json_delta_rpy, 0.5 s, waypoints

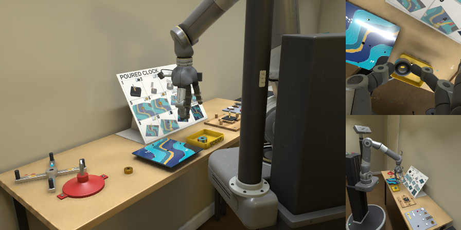R 435 155 992, 1 0 -100, 83 -55 1, 31, tips 0 -30 176, 30 115 165, 0 24 178, -30 121 160. Base. Camera -596 473 1315, 92 -24 -30, -26 -97 -2

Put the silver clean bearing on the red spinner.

{"arm": {"position": {"x": -109.3, "y": 160.4, "z": 0.4}, "rotation": {"roll": 0.1, "pitch": 0.5, "yaw": 0.0}, "grip": 0.11, "thumb": {"thumb_x": 0.0, "thumb_y": 10.5, "thumb_z": -3.0}, "index": {"index_x": 0.0, "index_y": 1.7, "index_z": -1.0}, "middle": {"middle_x": 0.0, "middle_y": -19.4, "middle_z": -7.3}, "ring": {"ring_x": 0.0, "ring_y": 3.1, "ring_z": -3.0}}}
